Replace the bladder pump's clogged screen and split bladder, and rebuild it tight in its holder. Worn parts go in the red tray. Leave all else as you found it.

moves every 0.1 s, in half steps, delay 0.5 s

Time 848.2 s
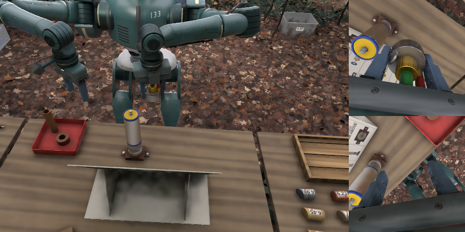C548 R425653408500600501423500563067e361598452 L488651409500600501597500523053e557594432

R502500500498500500500 L490506497500444500500
L498500498
L500496500
hold
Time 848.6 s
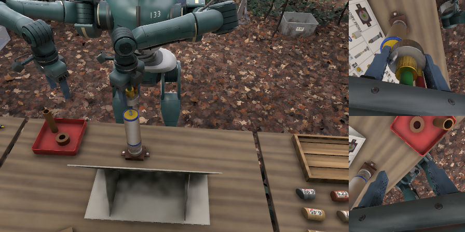C548 R408654413500600501423500563067e352603462 L468652404500600500551500586053e539591429

L502496500
L509496491
L516498482
L521500475
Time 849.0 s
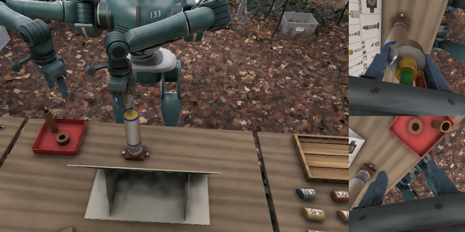C548 R407654413500600500423500563067e352603463 L465655403500600500511500599053e534589430

L521502477
L514506484
L505510493
L500508500
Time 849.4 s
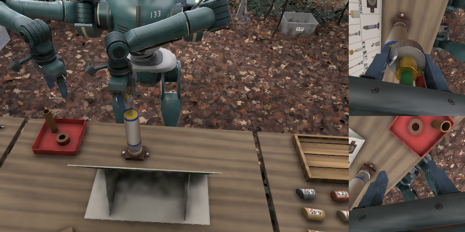C548 R407654413500600500423500563067e352603463 L465655403500600500511500599053e534589430

L500502502
L500500502
L500502500
L500508500
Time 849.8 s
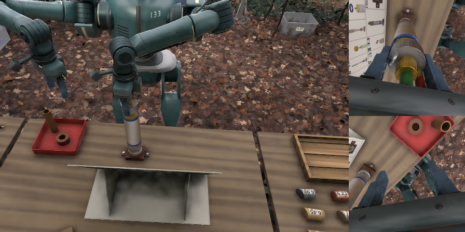C548 R408654413500600500423500563067e352603463 L469656398500600500511500599053e537591429

L500512502
L500508502
hold
hold
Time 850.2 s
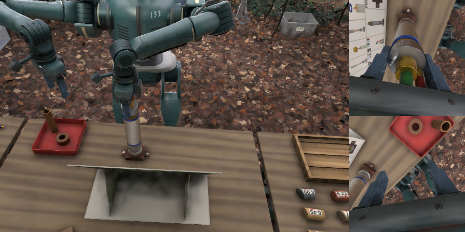C548 R408654413500600500423500563067e352603463 L469657398500600500511500599053e537591429

hold
hold
hold
hold
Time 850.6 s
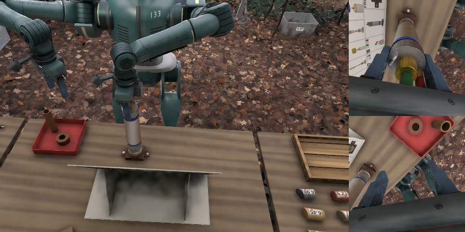C548 R408654413500600500423500563067e352603463 L469660398500600500511500599053e537592428

hold
L498500502
L498502502500506500500
L500502502500544500500
L500502502502584500500
L500502502502602500500
L500502502502606500500
L500502502502606500500
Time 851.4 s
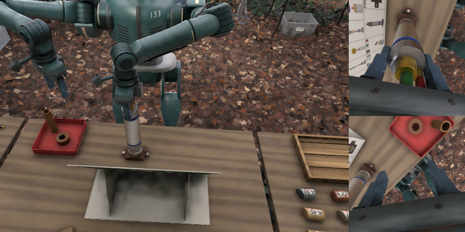C548 R408654413500600500423500563067e352603463 L469660398500600500511500599053e537592428

L500502502502606500500
L498502502502606500500
L498502502502606500500
L500502500502608500500
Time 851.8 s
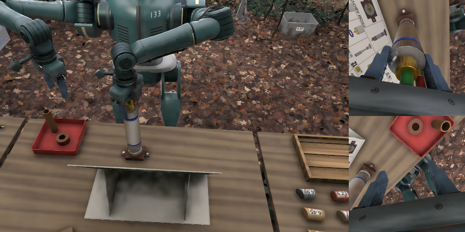C548 R408654413500600500423500563067e352603463 L469660398500600499550501587053e538595427

L500502500502606500500e502516496
L500502502502606500500
L498502502502606500500
L498502502502608500500
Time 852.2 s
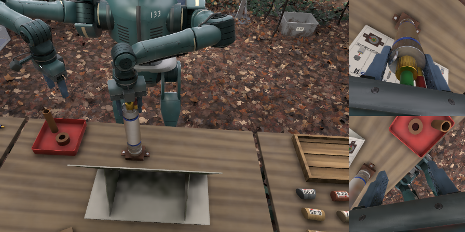C548 R408654413500600500423500563067e352603463 L469660398500600499599500516053e539600425

L500502500502608500500
L500502502502606502500
L500502502504606502500e500512496
L498502502502606500500
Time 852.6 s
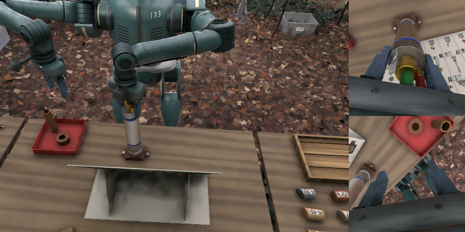C548 R408654413500600500423500563067e352603463 L469660398500600499581499441053e540604424

L498502502502606500500
L498502502504608500500
L498502502504608502500
L498502502504606502500
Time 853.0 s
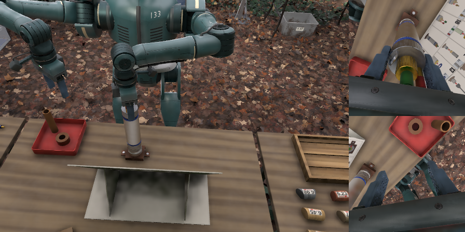C548 R408654413500600500423500563067e352603463 L470660398500600499515499401053e540607423

L498502502502606500500
L498502504502606500500e498508498
L498502502502606500500
L500502502504608502500
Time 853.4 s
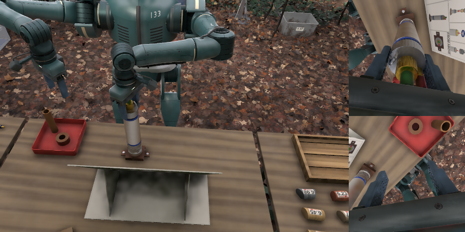C548 R408654413500600500423500563067e352603463 L469660398500600499440499420053e540610423

L500502502504608502500
L498502502502606500500
L498502502502600500500
L498502502502564500500
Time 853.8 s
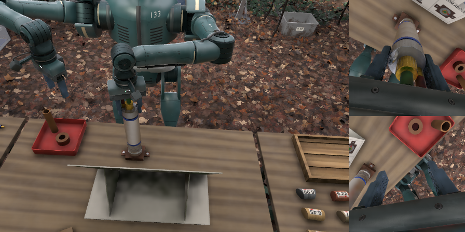C548 R408654413500600500423500563067e352603463 L469660398500600499401500486053e540612422

hold
hold
hold
L498506502502500500515
